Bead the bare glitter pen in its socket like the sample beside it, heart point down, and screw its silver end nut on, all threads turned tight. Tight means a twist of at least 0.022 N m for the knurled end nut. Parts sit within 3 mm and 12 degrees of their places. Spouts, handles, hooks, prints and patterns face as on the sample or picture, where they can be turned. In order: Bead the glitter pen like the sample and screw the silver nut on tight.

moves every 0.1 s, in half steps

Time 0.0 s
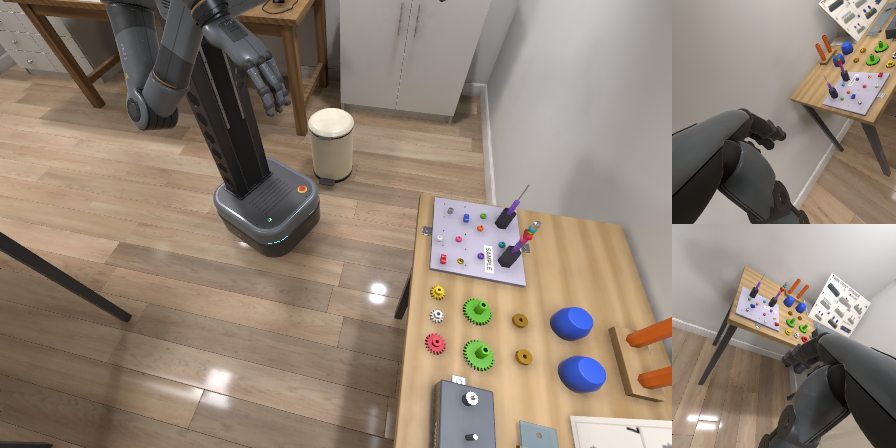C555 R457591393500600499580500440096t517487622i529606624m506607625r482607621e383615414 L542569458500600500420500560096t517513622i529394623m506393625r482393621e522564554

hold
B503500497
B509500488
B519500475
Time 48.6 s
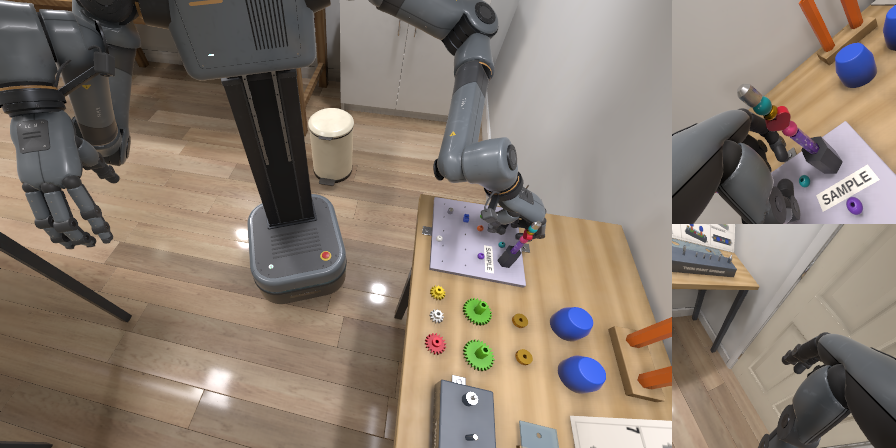C555 R407591320499600500521500402096t517487622i529606623m506607625r482607621e366615385 L587647342502600504401501517009t517472608i526435609m506456575r487460566e568583435

L499522497
L500514500
hold
L500502500
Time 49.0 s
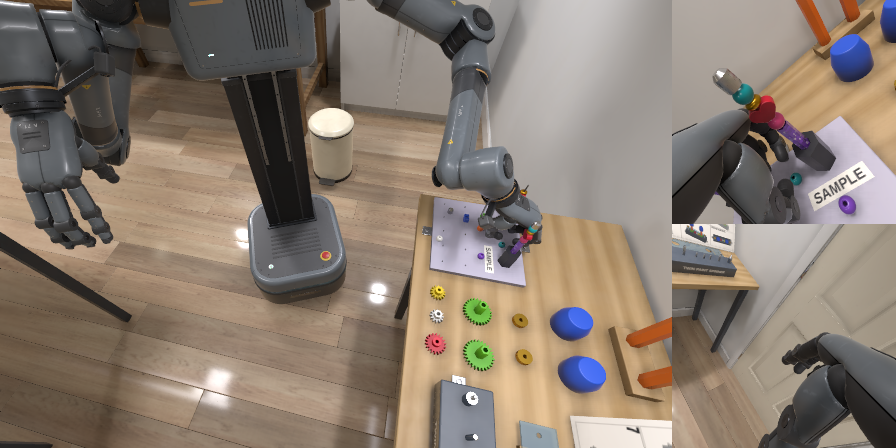C555 R407591320499600500521500402096t517487622i529606623m506607625r482607621e366615385 L587651342502600504401501517009t517472608i526435609m506456575r487460566e567585434

hold
hold
L502512501
L502522501e499502497
L501526503
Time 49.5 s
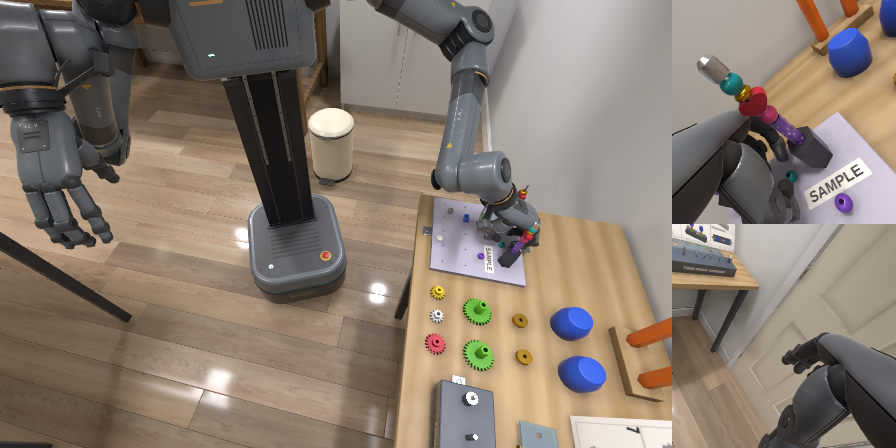C555 R407591320499600500521500402096t517487622i529606624m506607625r482607621e366615384 L588654342502600504401501517009t517472608i526435609m506456575r487460566e567585434

L502522501
L502518501
L502512501
hold
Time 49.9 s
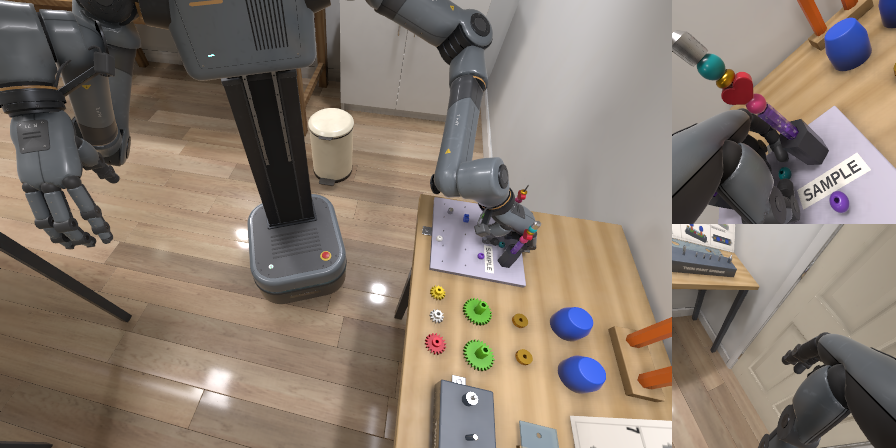C555 R407591320499600500521500402096t517487622i529606624m506607625r482607621e366615384 L588658342502600504401501517009t517472608i526435609m506456575r487460566e566586433

hold
hold
Lt500496500i500506500
L500500500
hold
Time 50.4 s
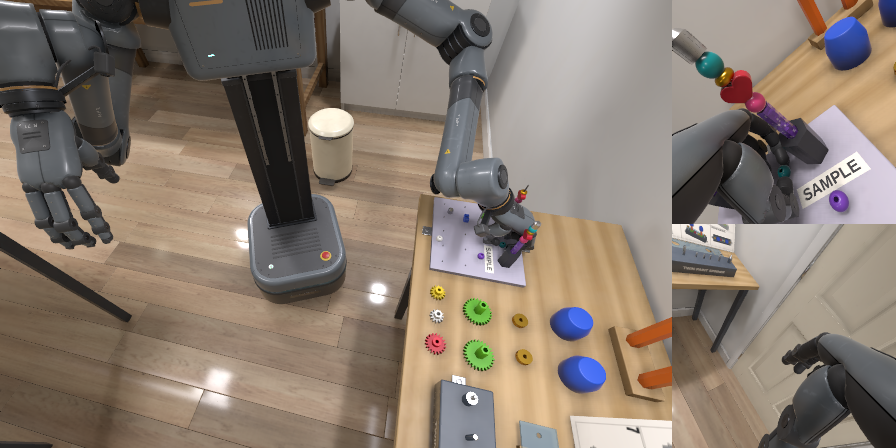C555 R407591320499600500521500402096t517487622i529606624m506607625r482607621e366615384 L588658342502600504401501517004t517469608i525440609m506456575r487460566e566587433

Lt500498499i500506499
Lt500501499i500503499
Lm500500499
Lt501498498i500503498m500500497r500500497
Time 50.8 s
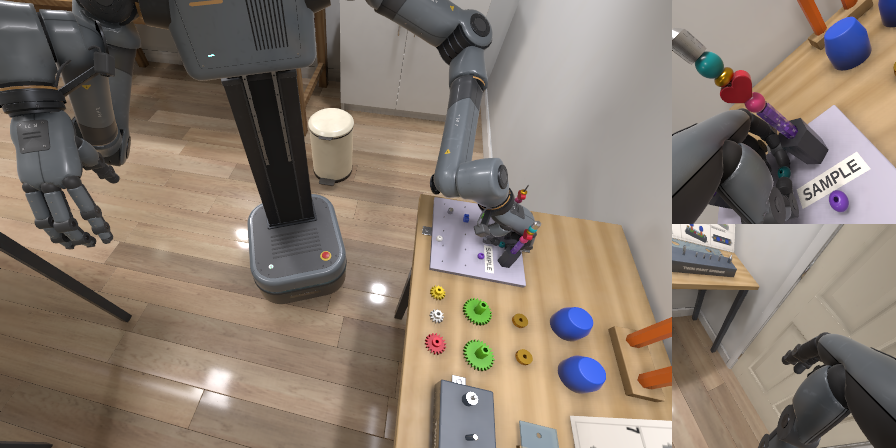C555 R407591320499600500521500402096t517487622i529606623m506607625r482607621e366615384 L588658342502600504401501517004t517470607i525443609m506456575r487460566e566587433

hold
Lt501494498i500504498m500500497r500500497
Lm500500497r500500497
Lm500500497r500500497
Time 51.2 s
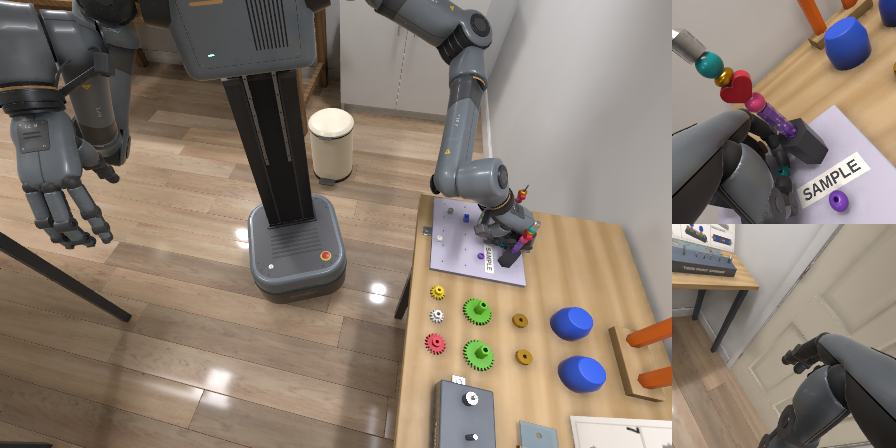C555 R407591320499600500521500402096t517487622i529606623m506607625r482607621e366615384 L588658342502600504401501517002t517468607i525444608m506456570r487460562e566587433

Lt500496499i499504499m500500497
Lm500500497r500500497
L500496500m500500497
L500490500
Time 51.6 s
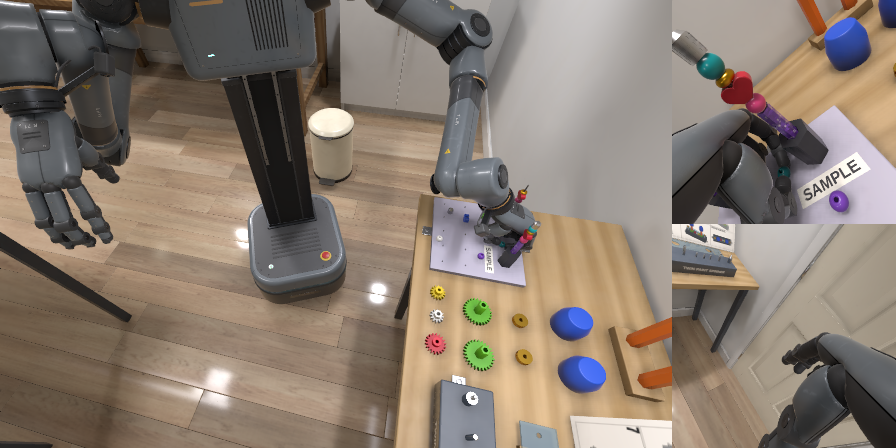C555 R407591320499600500521500402096t517487622i529606624m506607625r482607621e366615384 L588657342502600504401501517001t517468607i525444609m506456567r487460559e566587433

L498476499m500500497r500499498
L496460500
L497442498
L498428499i500504498m500499498r500499499
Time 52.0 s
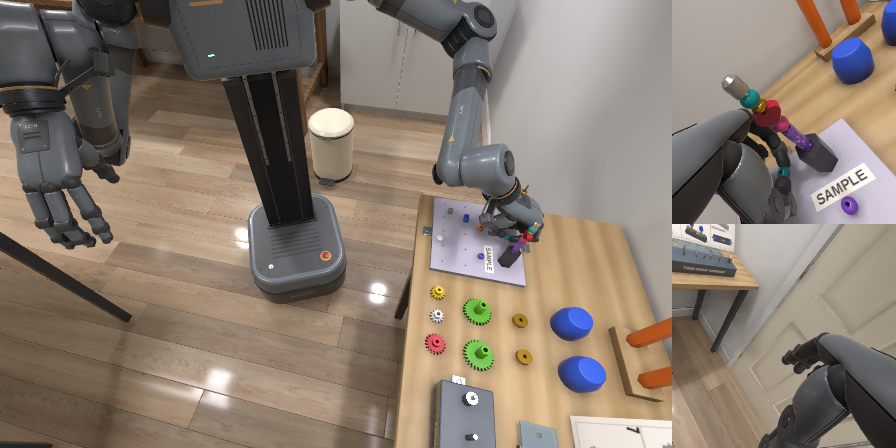C555 R407591320499600500521500402096t517487622i529606624m506607625r482607621e366615384 L587648341502600503401501517001t517468607i525444609m506456564r487459557e568584434

L502416505
L505412519e520446522
L512414536
L518420554
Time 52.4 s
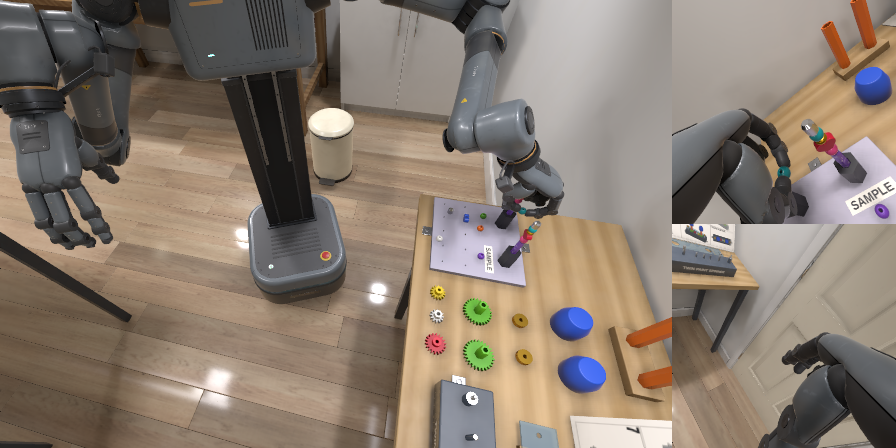C555 R407591320499600500521500402096t517487622i529606624m506607625r482607621e366615384 L589631346502600503401502517002t517468607i525444609m506455563r487458557e572573439

L519432556
L518446546
L512464532
L505478519
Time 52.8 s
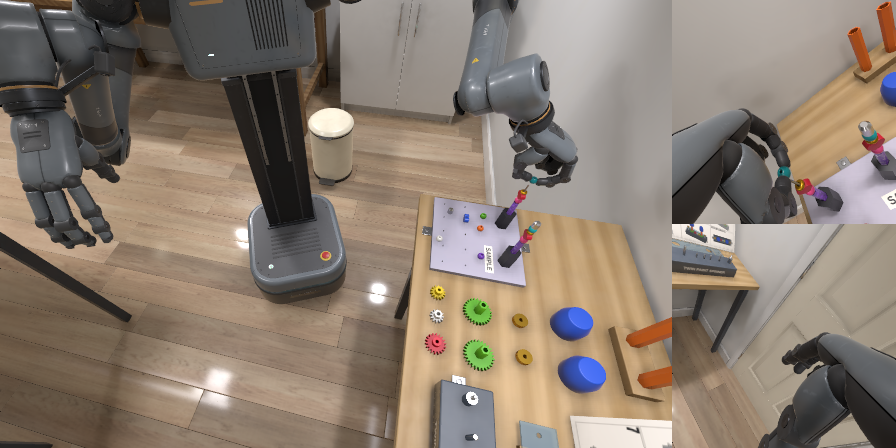C555 R407591320499600500522500402096t517487622i529606624m506607625r482607621e366615384 L593619356502600503401501517002t517468607i525444609m506455563r487458557e573559449

L503488511
L503494504
hold
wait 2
L500502500
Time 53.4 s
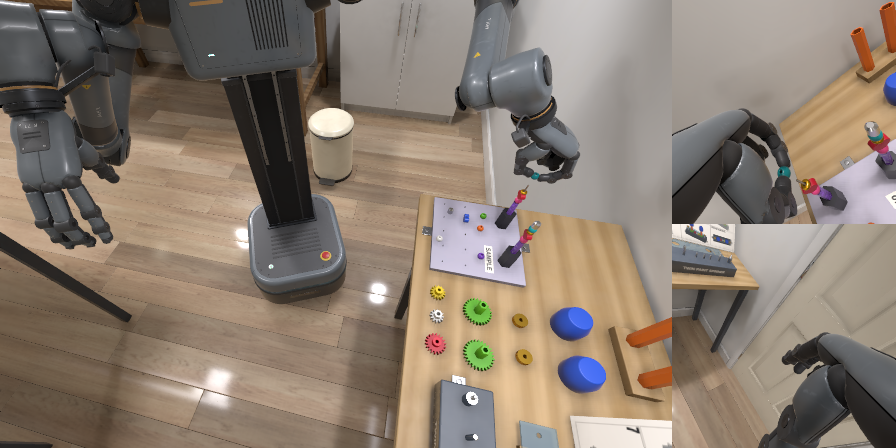C555 R407591320499600500521500402096t517487622i529606623m506607625r482607621e366615384 L593618357502600504401501516002t517468607i525444609m506455563r487458557e573556450

L500506500
L500510500
L500510500
L500510500
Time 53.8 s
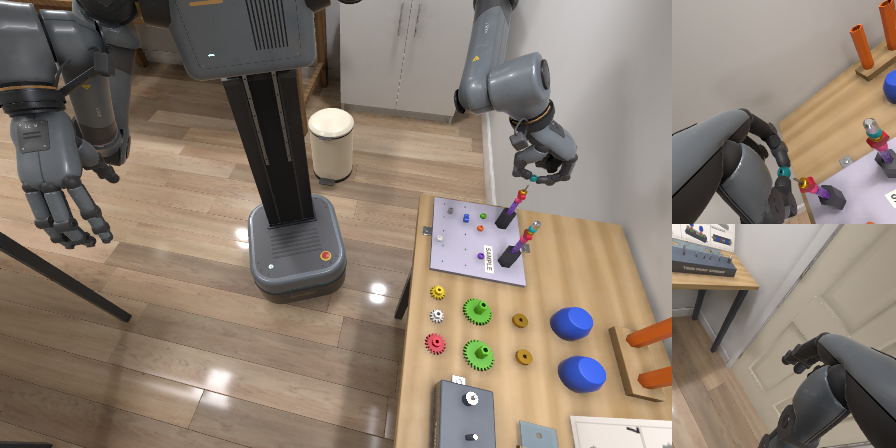C555 R407591320499600500521500402096t517487622i529606624m506607625r482607621e366615384 L593620357502600504401501516002t517468607i525444609m506455563r487458557e573557450

L500510500
L500512500
L500512500
L500510500
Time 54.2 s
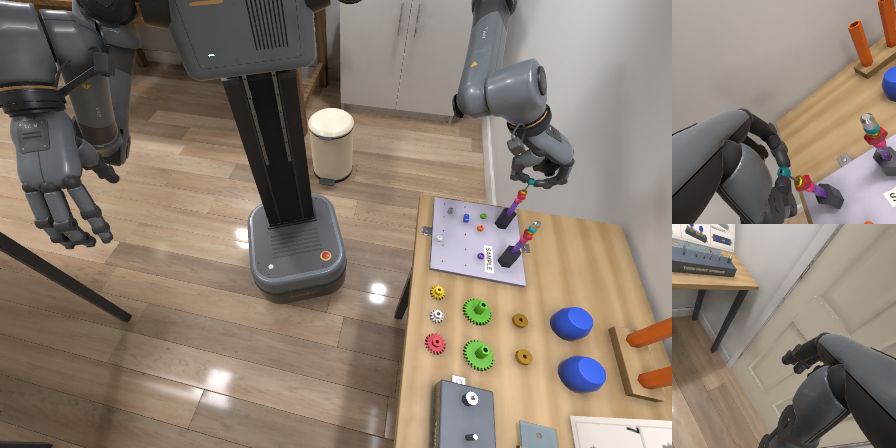C555 R407591320499600500521500402096t517487622i529606623m506607625r482607621e366615384 L593622357502600504401501516002t517468607i525444609m506455563r487458557e573559450

L500510500
L499510502
L499510502
L500512500
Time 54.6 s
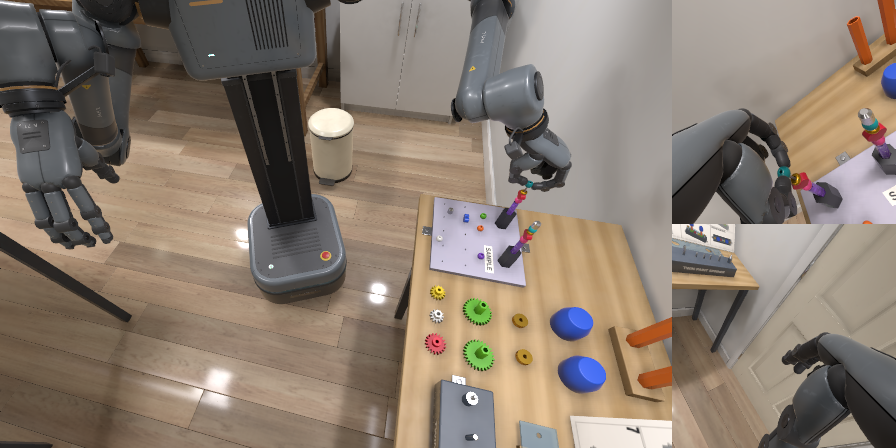C555 R407591320499600500521500402096t517487622i529606623m506607625r482607621e366615384 L593624357502600504401501516002t517468607i525444609m506455563r487458557e573560450

L500510500t502496499i500505497r500499499
L500510500
L500510500
L500508500
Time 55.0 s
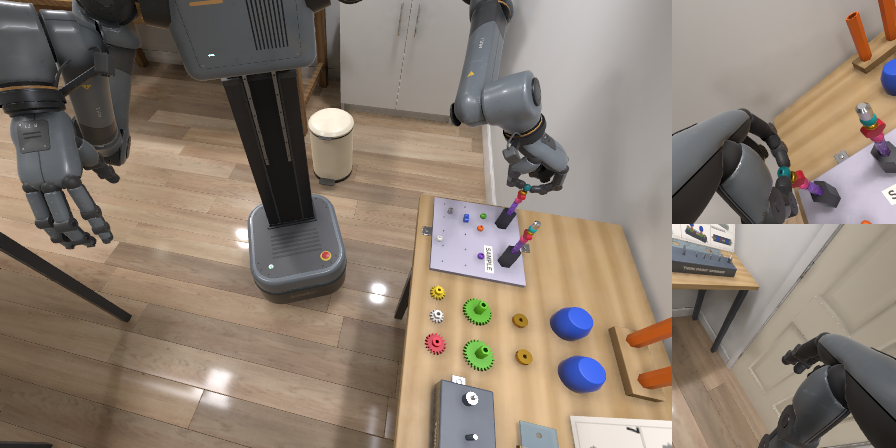C555 R407591320499600500521500402096t517487622i529606623m506607625r482607621e366615384 L593627357502600504401501516002t517468607i525444609m506455563r486457556e573562450

L500504500
L500502500
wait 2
Lt501498500i500502499
Lt501500500i500501500
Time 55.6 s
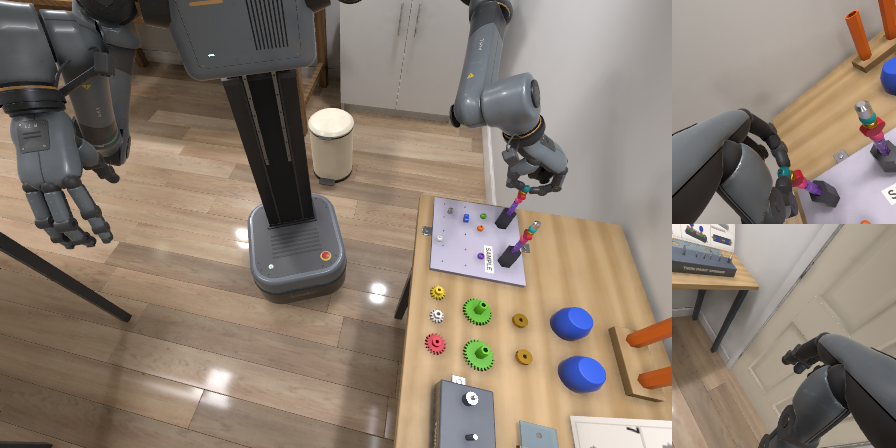C555 R407591320499600500521500402096t517487622i529606624m506607625r482607621e366615384 L593627357502600504401501516002t517468608i525444609m506455563r486457556e573562450

Lt500501500i500499500
Lt500502500i500498500
Lt500502500i500497500
Lt500503500i500497500
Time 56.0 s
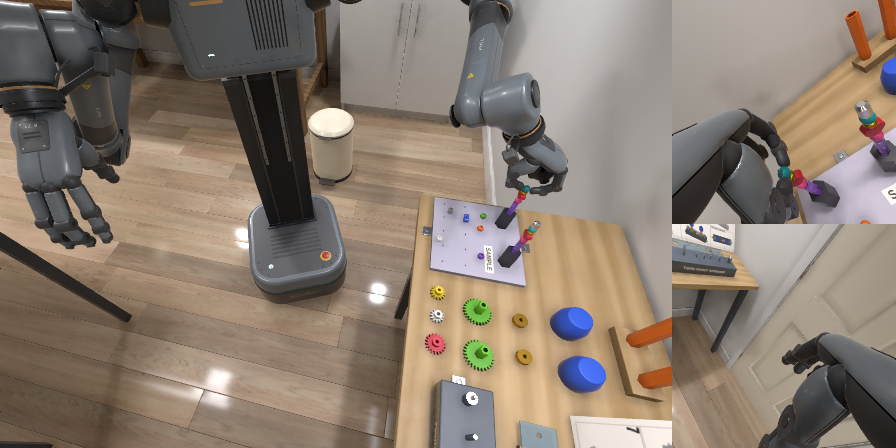C555 R407591320499600500521500402096t517487622i529606623m506607625r482607621e366615384 L593627357502600504401501516005t517470608i525442609m506455563r486457556e573562450

Lt500504500i501494500m500501504r500502504
Lt500501500m500500506r500503506
Lm500499507r500502508
Lm500500506
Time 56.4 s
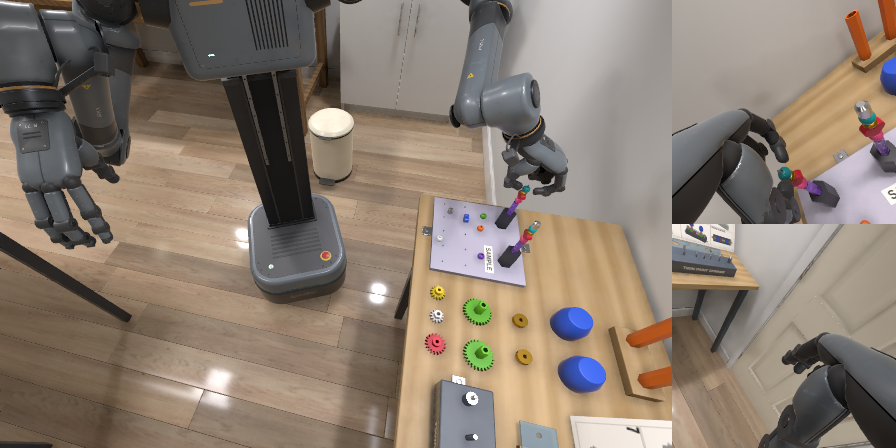C555 R407591320499600500521500402096t517487622i529606623m506607625r482607621e366615384 L593627357502600504401501516010t517473608i525437609m506456567r487459560e573562450

Lt500499500m500500505r500500505
Lm500501504
hold
Lm500500502
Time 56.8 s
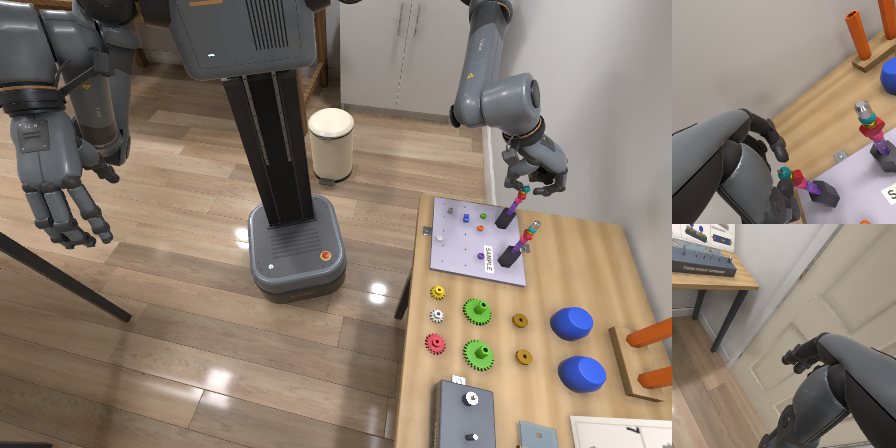C555 R407591320499600500521500402096t517487622i529606624m506607625r482607621e366615384 L593627357502600504401501516009t517472608i526436609m506456574r487460566e573562450

Lm500500501
L499492502500498500500
L496478503500494500500e502482497
L483470506498492499500e502478501
L461466513498490499500
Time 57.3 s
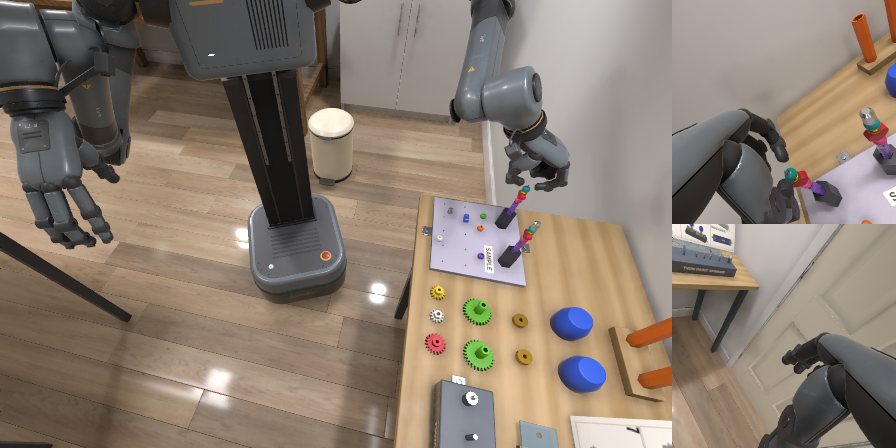C555 R408591320499600500521500402096t517487622i529606623m506607625r482607621e366615385 L592623358502600503401502513009t517472608i526436609m506456575r487460566e573559450

L438474521499486502500
L425484524499482502500
L418502528499480502500
L418518528500480500500
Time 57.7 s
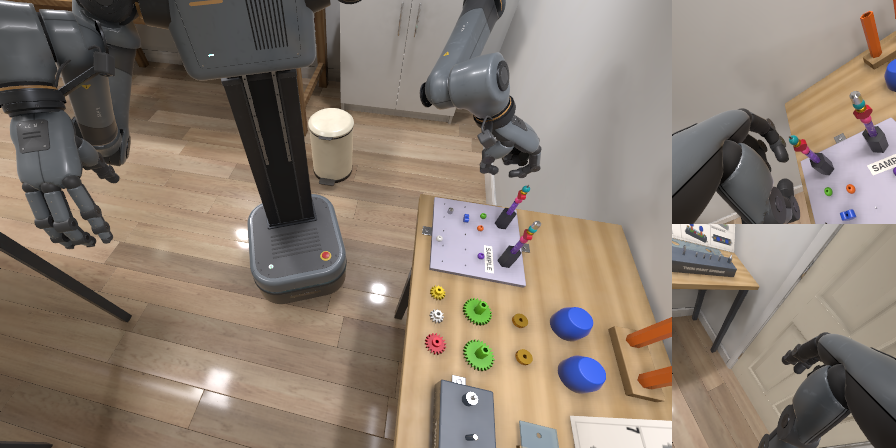C555 R407591320499600500521500402096t517487622i529606623m506607625r482607621e366615384 L577620363501600502400501501009t517472608i526436609m506456575r487460566e573561450

L430540523500482500500
L447564516499482502500
L465580513499480502500
L482588508499480502500e487556486
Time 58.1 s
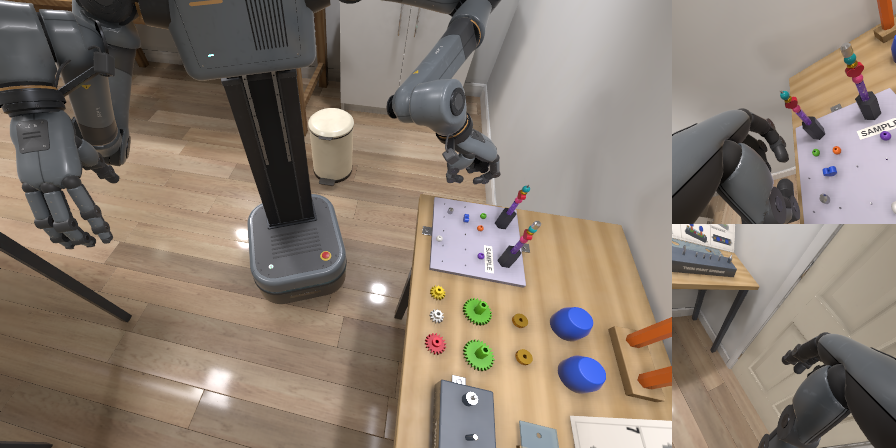C555 R407591320499600500521500402096t517487622i529606623m506607625r482607621e366615384 L565632367501600501401501486009t517472608i526436609m506456575r487460566e571573447

L494582503497484501500
L499566502498488499500
L499548502500490500500
L500530500499494502500
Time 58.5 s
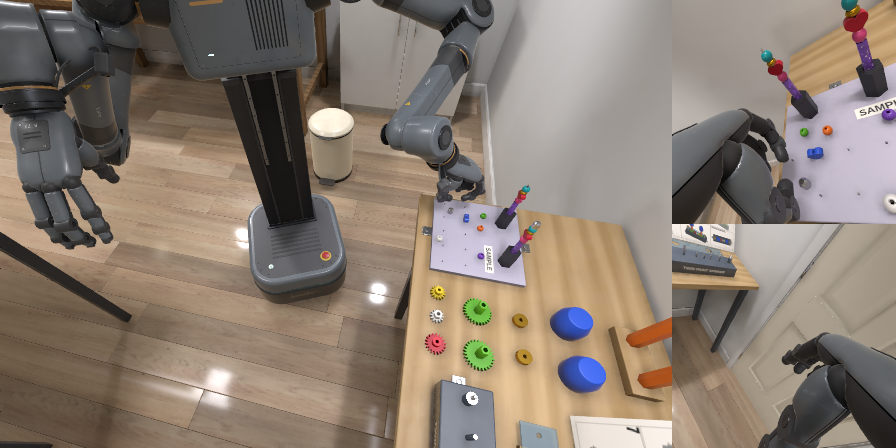C555 R407591320499600500521500402096t517487622i529606623m506607625r482607621e366615385 L564646367500600501403500477009t517472608i526436609m506456575r487460566e568582445

L500516500499496502500
L500506500500498500500
hold
hold
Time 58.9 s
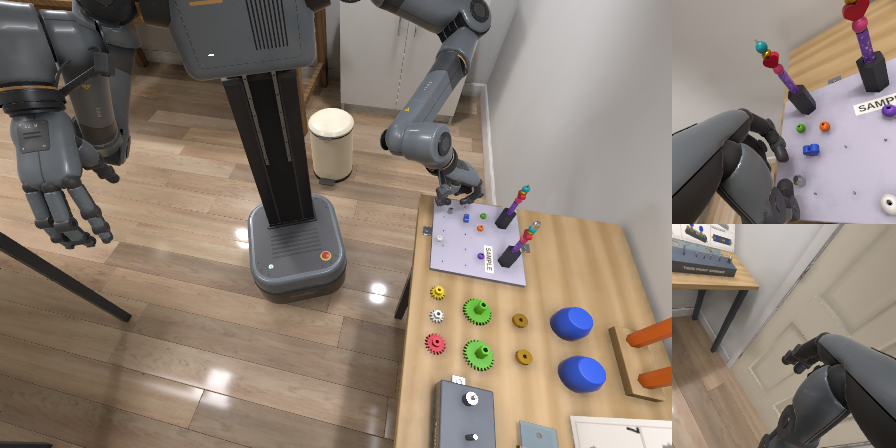C555 R407591320499600500521500402096t517487622i529606624m506607625r482607621e366615385 L564649367500600500403500475009t517472608i526436609m506456575r487460566e568583445

hold
L500514500
L501528498
L499532497
L498528499
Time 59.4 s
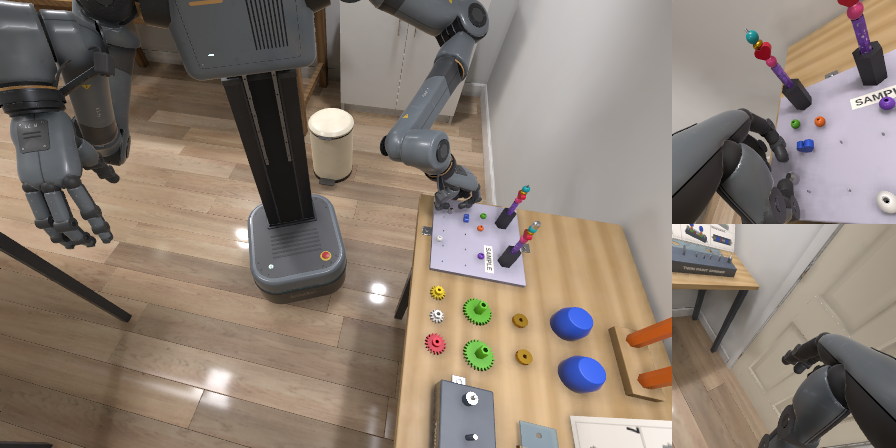C555 R407591320499600500521500402096t517487622i529606623m506607625r482607621e366615385 L564654366500600500403500475009t517472608i526436609m506456575r487460566e567586444

L499520502
L502512501
L500506500
L498504499
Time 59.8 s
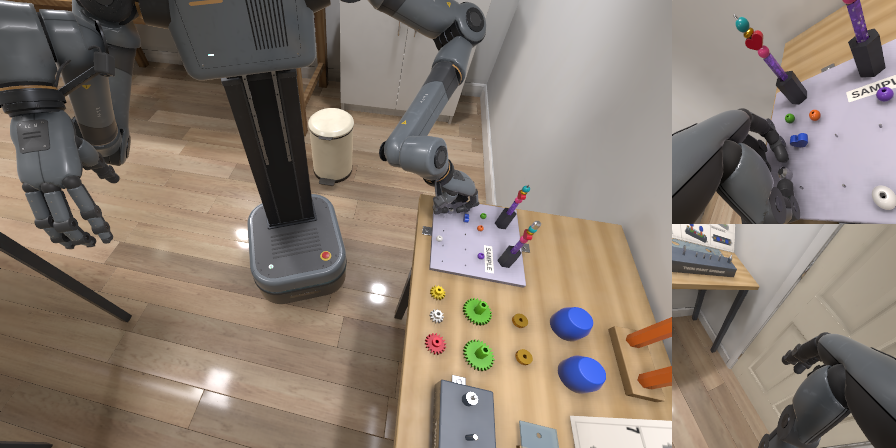C555 R407591320499600500521500402096t517487622i529606623m506607625r482607621e366615385 L564657367500600500403500475009t517472608i526436609m506456575r487460566e566587444

hold
L500500500
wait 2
Lt500496500i500505500
hold
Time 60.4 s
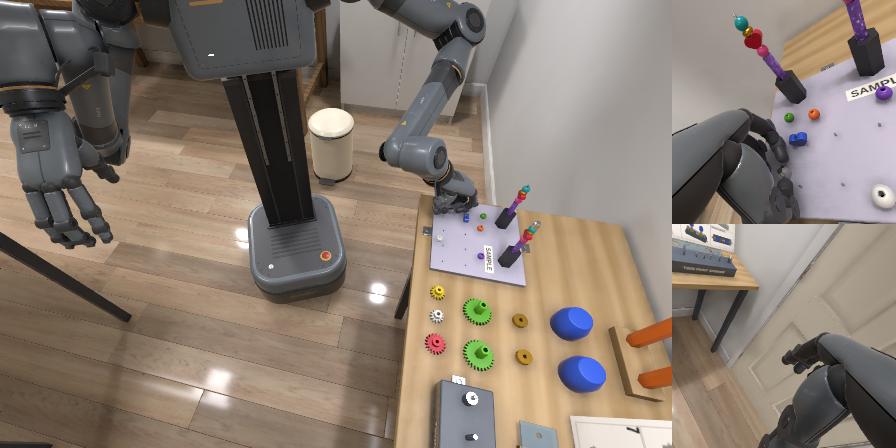C555 R407591320499600500521500402096t517487622i529606623m506607625r482607621e366615385 L564657366500600500403500475007t517470608i525438609m506456575r487460566e566587444

Lt500496500i500505500
Li500505500
Lt500498500i500505500
Lt500498500i500506500
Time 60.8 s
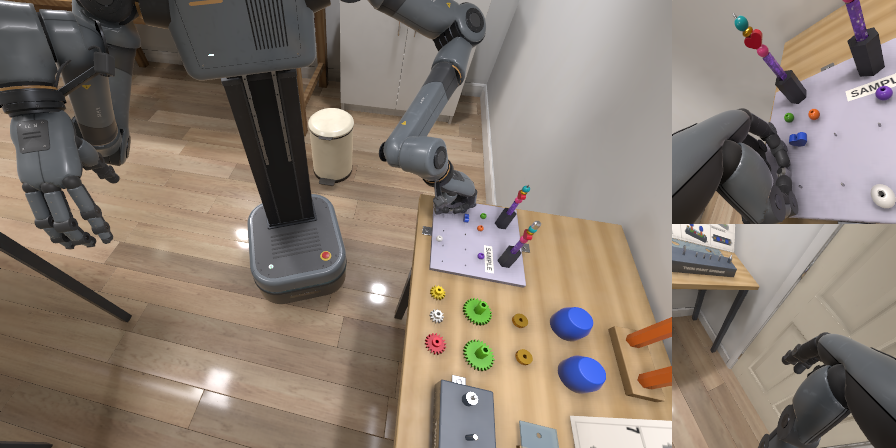C555 R407591320499600500521500402096t517487622i529606624m506607625r482607621e366615385 L564657367500600500403500475001t517467608i525443610m506456575r487460566e566587444

Lt500500499i500501499
Lt501498498i500503497m500500497r500500498
Lt501496497r500500497
Lt501494498i500505498m500500497
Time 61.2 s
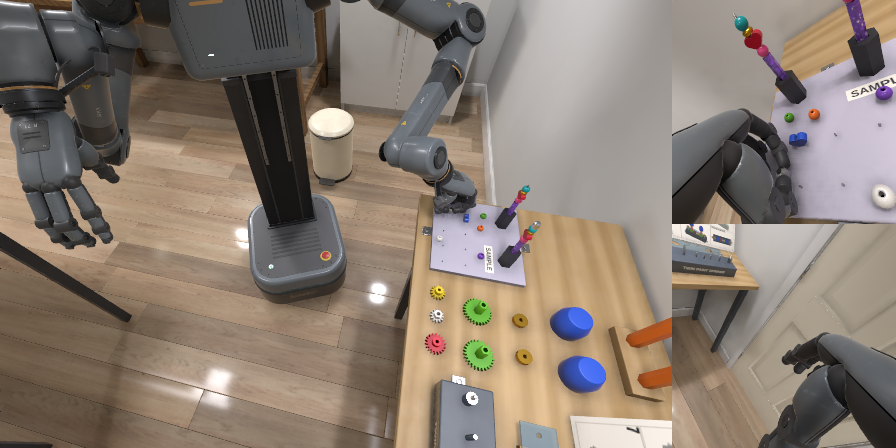C555 R407591320499600500521500402096t517487622i529606624m506607625r482607621e366615385 L564657367500600500403500475001t517467607i525444609m506456572r487460564e566587444

Lm500500497r500500497
Lt501496499m500500497r500500497
Lm500500497
L500496500i500505497m500500497r500500497
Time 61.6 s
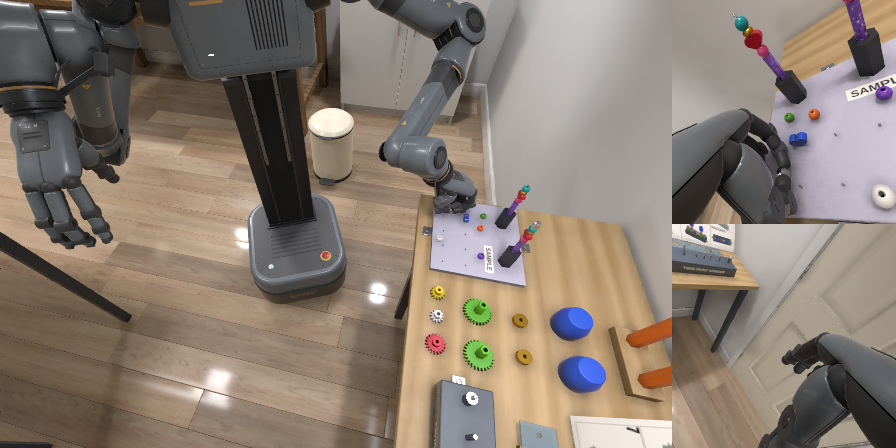C555 R407591320499600500521500402096t517487622i529606624m506607625r482607621e366615385 L564657367500600500403500475000t517466607i525444609m506456569r487460561e566587444

L500490500
L500476500m500500497r500499497e507486499
L500460500499498497500e510480499
L500442500499494497500m500500497r500499498
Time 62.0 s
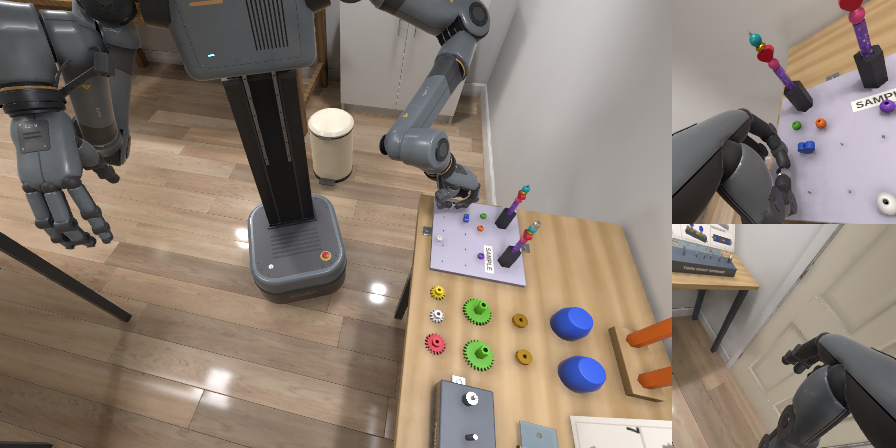C555 R407591320499600500521500402096t517487622i529606624m506607625r482607621e366615384 L564651367501600500404501473000t517467607i525444609m506456566r487459558e567585444

L501428498501492498500
L511418497501492498500e512468495
L523412492500492496500m500499499r500499499e521440487
L540416486500490496500e527414481
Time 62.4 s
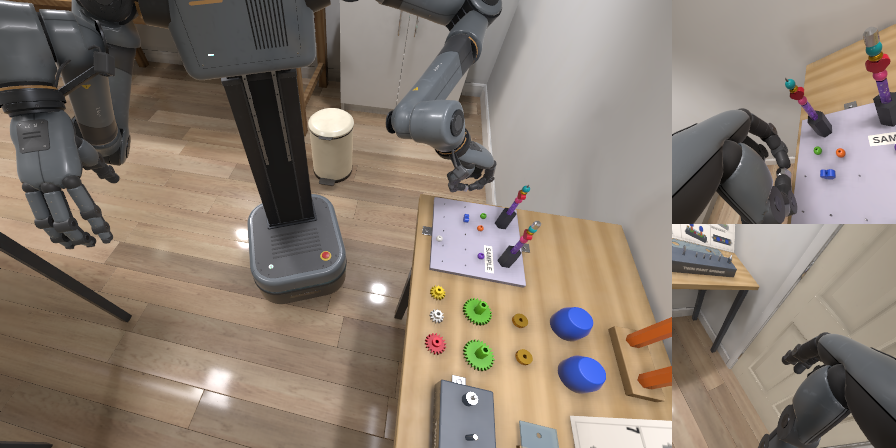C555 R407591320499600500521500402096t517487622i529606624m506607625r482607621e366615385 L567633365503600500405503468000t517467607i525444609m506455564r487458557e570577443

L556424481502490497500e522410480
L572438478501490498500e512434486
L581452474499490497500e505464487
L580466476500490496500
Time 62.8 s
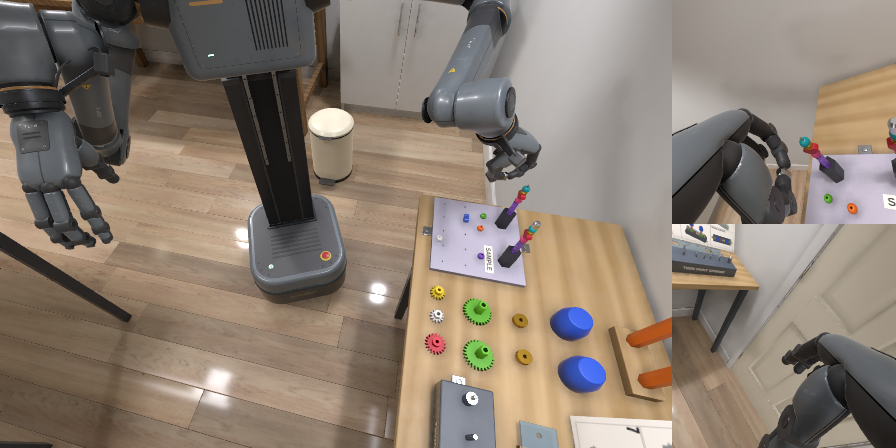C555 R407591320499600500521500402096t517487622i529606624m506607625r482607621e366615385 L583621360505600500408505460001t517467607i525444609m506455563r486458557e574563440

L566474480500492496500
L545484484499496497500
L528490490
L515494497499498497500
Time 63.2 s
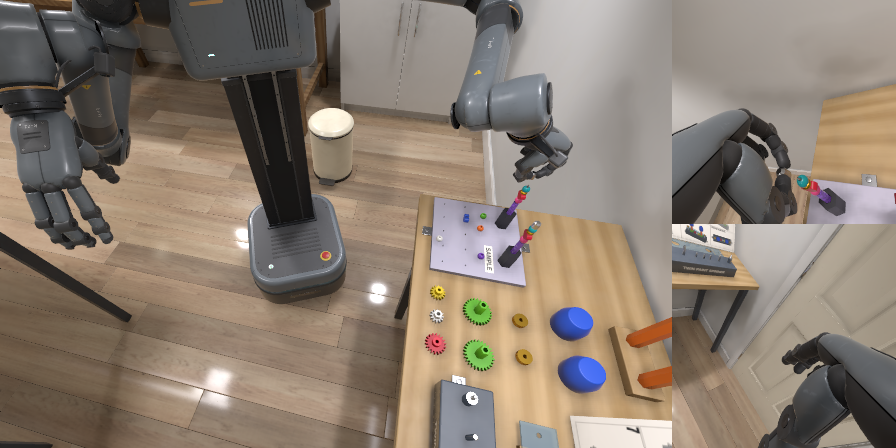C555 R407591320499600500521500402096t517487622i529606624m506607625r482607621e366615385 L592618358507600501410506458001t517467607i525444609m506455563r486458557e574562437

L507496499
L503500499
hold
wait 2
L498502499
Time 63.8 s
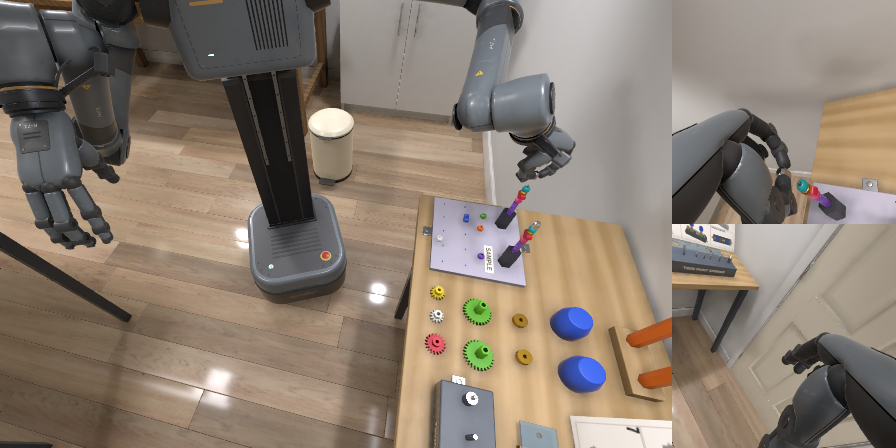C555 R407591320499600500521500402096t517487622i529606624m506607625r482607621e366615385 L593618357507600501410507457001t517467607i525444609m506455563r486458557e574562437

L500506500
L501510498
L501512498
L499510497
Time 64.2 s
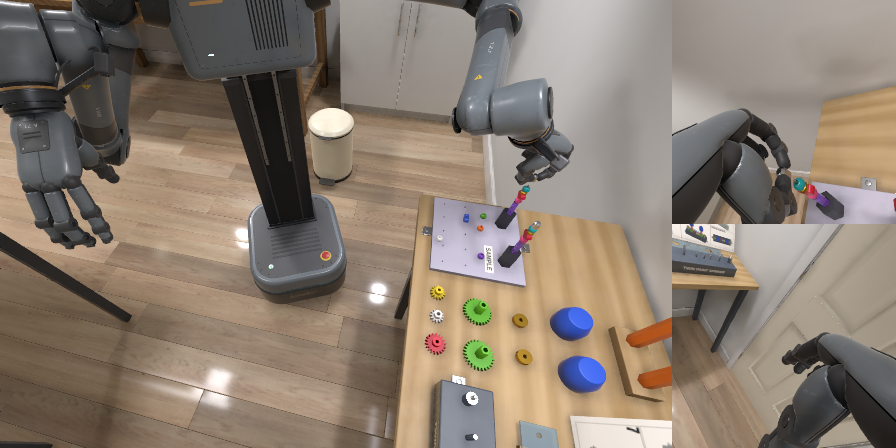C555 R407591320499600500521500402096t517487622i529606623m506607625r482607621e366615385 L593619357507600501410507457001t517467607i525444609m506455563r486458557e573563437

L500510500
L500512500
L500512500
L500510500
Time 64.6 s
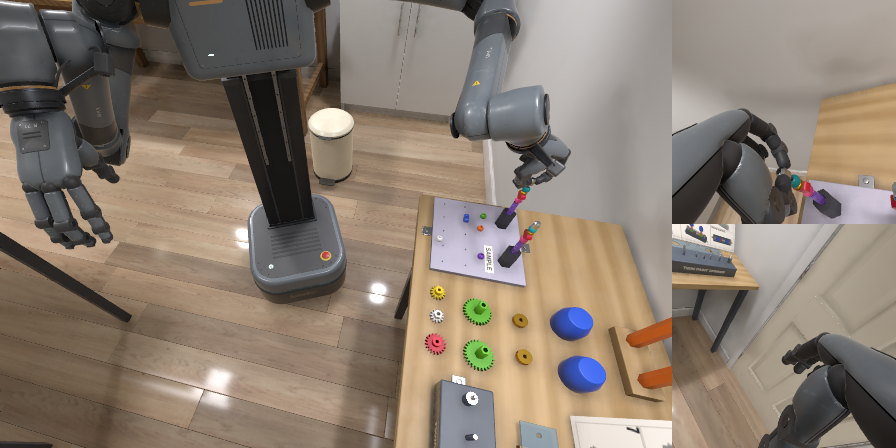C555 R407591320499600500521500402096t517487622i529606623m506607625r482607621e366615385 L593622357507600501410507457001t517467607i525444609m506455563r486458557e573565436

L500510500
L500508500
hold
hold
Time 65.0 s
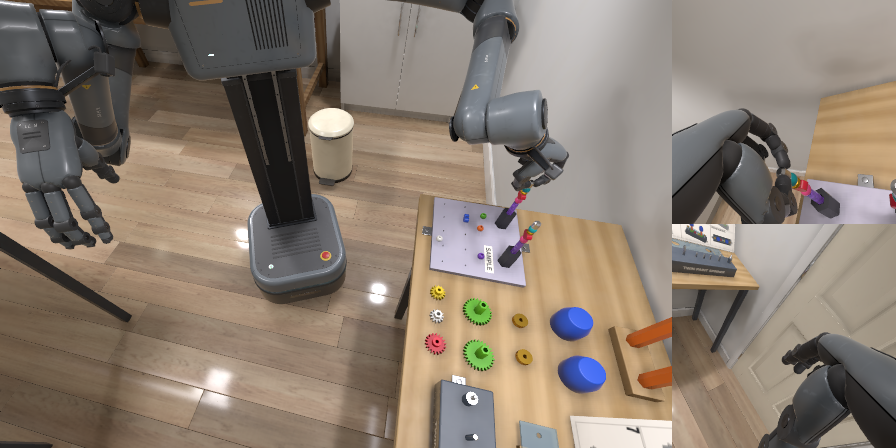C555 R407591320499600500521500402096t517487622i529606623m506607625r482607621e366615385 L593623357508600501410507457001t517467607i525444609m506455563r486458557e573566436

L500502500499514502500
L500504500499530502500
L502504501502550501500
L503502502500568500500
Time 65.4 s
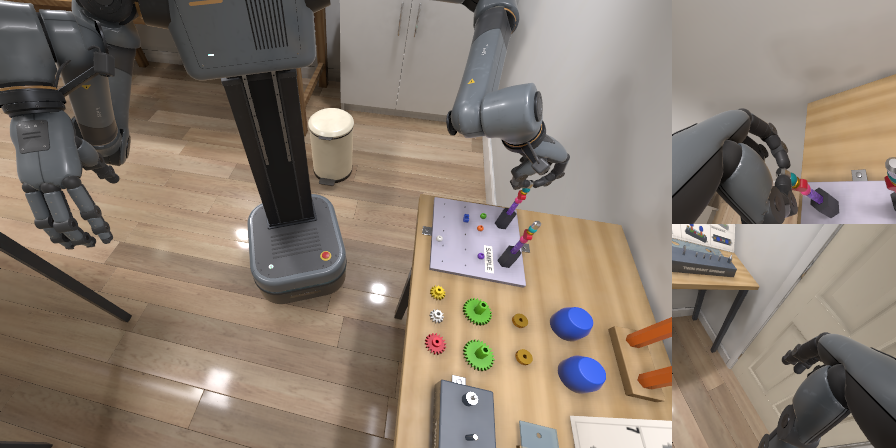C555 R407591320499600500521500402096t517487622i529606623m506607625r482607621e366615385 L593623357507600499403507477001t517467607i525444609m506455563r486458557e574560441

L504502500500586500500e493384553
L503502499500596500500
L501502498500600500500
L499502497499600502500
